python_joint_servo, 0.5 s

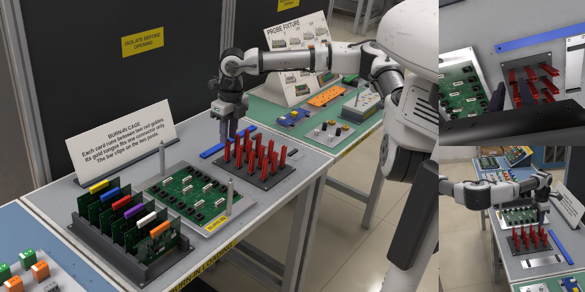R joints 45 98 -97 97 -83 82 -144, 769 31 95, 0 0 -100, 27 -96 0, 28. Torso joints 641. Base. Camera -121 686 737, 70 -49 -52, -55 -83 5
arm.servo_j([0.777, 1.703, -1.696, 1.689, -1.452, 1.436, -2.520])
arm.gripper.move(0.028)
torso.move(0.641)
base.move(0.000, 0.000, 0.000)

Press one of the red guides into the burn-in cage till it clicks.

arm.servo_j([0.771, 1.665, -1.738, 1.684, -1.492, 1.400, -2.518])
